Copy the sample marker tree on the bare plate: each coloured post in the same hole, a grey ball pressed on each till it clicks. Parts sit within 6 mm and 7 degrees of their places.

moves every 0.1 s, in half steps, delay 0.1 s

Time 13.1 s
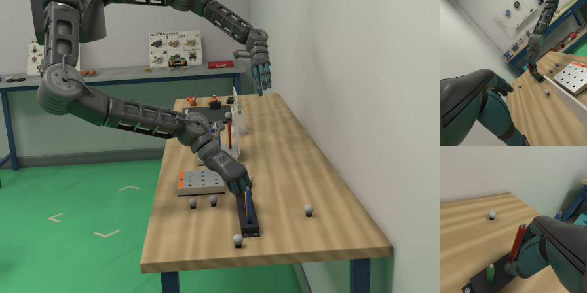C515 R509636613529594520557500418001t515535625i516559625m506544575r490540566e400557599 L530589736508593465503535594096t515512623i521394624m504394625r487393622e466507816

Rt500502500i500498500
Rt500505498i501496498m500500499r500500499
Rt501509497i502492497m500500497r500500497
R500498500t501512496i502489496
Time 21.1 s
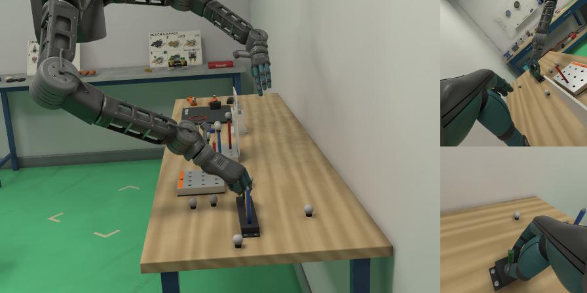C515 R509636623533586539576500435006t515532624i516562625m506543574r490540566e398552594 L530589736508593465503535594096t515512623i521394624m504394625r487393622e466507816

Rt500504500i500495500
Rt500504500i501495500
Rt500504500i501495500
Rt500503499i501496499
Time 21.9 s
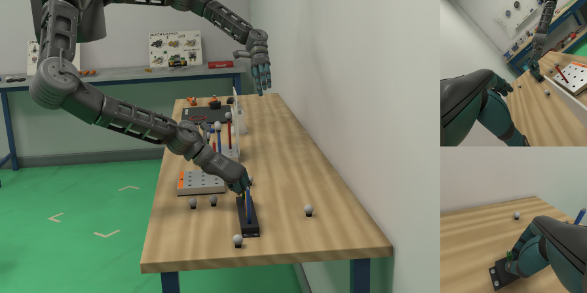C515 R509636623533586539576500435000t515536624i517556625m506543572r490540564e398552594 L530589736508593465503535594096t515512623i521394624m504394625r487393622e466507816

R487454515500496500500m500500497r500500497
R460454542500488500500m500500497
R437466570500482500500i501488496m500500497r500501497e470470476
R425478584500476500500e468476483
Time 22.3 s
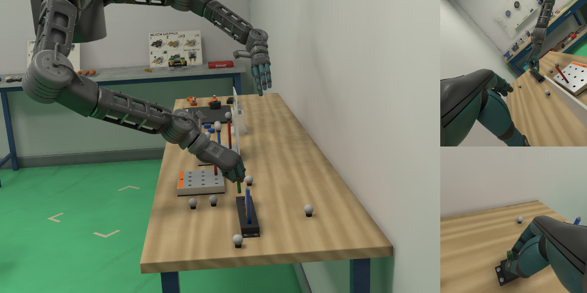C515 R504628628531586540579500439000t515537624i517556625m506544568r490540560e396548591 L530589736508593465503535594096t515512623i521394624m504394625r487393622e466507816

R423488588500474500500m500500497r500501497e471482489
R421492588501472499500
R419494589501470499500m500500497r500501498
R422494589501470499500
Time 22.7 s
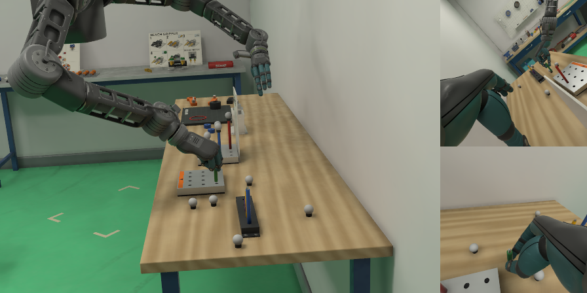C515 R488625646524586545589499454000t515537624i516556626m506544565r490542557e389544588 L530589736508593465503535594096t515512623i521394624m504394625r487393622e466507816

R426496585500474500500
R432504577501480501500m500501498r500501499e481508509
R446514559501486501500e485512511
R469522537500490500500
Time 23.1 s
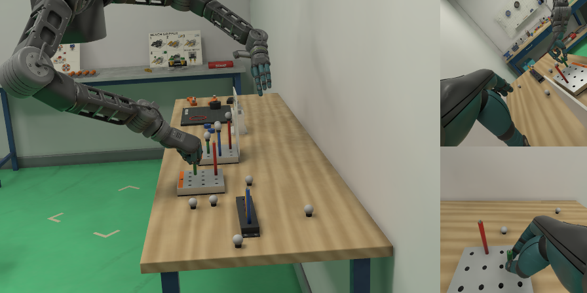C515 R473626663516586548595500469000t515537624i516556626m506544563r490543556e384544589 L530589736508593465503535594096t515512623i521394624m504394625r487393622e466507816

R485522519500494500500
R494514505
hold
hold
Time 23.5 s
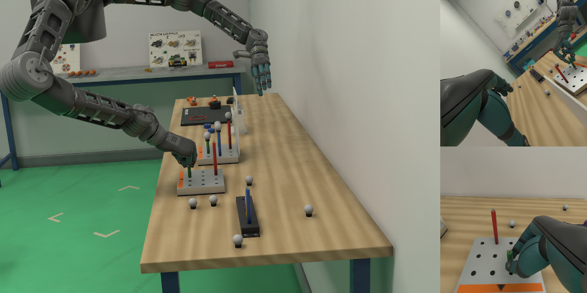C515 R470629666514586549596500472000t515537624i516556626m506545562r490543556e382547592 L530589736508593465503535594096t515512623i521394624m504394625r487393622e466507816

hold
R500506497506500500500
R500512494508500500500
R500512494
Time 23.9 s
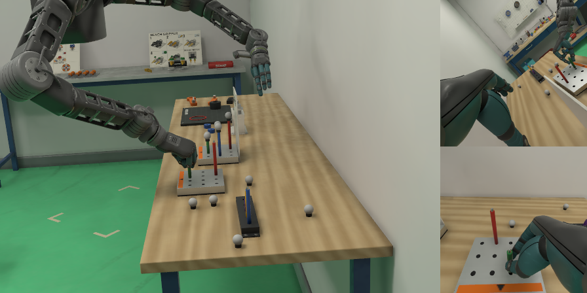C515 R470630666514585550596500472000t515537624i516556626m506545562r490543556e382547592 L530589736508593465503535594096t515512623i521394624m504394625r487393622e466507816

R500510500503500500500
R501508501
R500508500
hold
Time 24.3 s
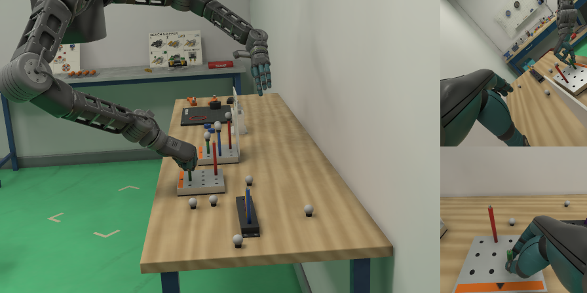C515 R470632666514584552596501472000t515537624i516556626m506545562r490543556e382548592 L530589736508593465503535594096t515512623i521394624m504394625r487393622e466507816

hold
hold
R499508501
R499514501
R499520501
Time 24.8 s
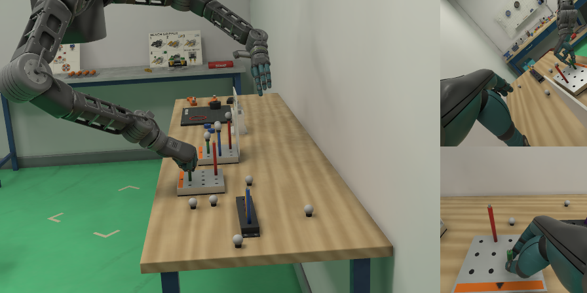C515 R470632665514584552596501472000t515537624i516556626m506545562r490543556e381548593 L530589736508593465503535594096t515512623i521394624m504394625r487393622e466507816

R500518500
R500514500
R501510499
hold
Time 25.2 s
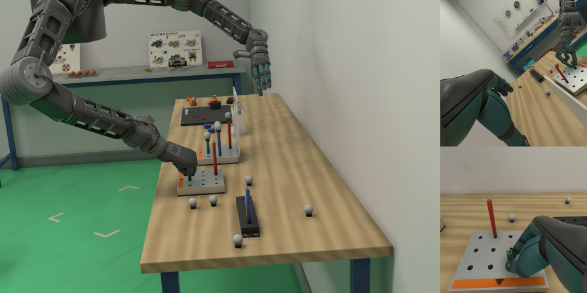C515 R470636666514584552596501473000t515537624i516556626m506545562r490543556e381550595 L530589736508593465503535594096t515512623i521394624m504394625r487393622e466507816

hold
hold
R499500501500502500500t501509497i501491497
R499500501500506500500t500503499i500497499
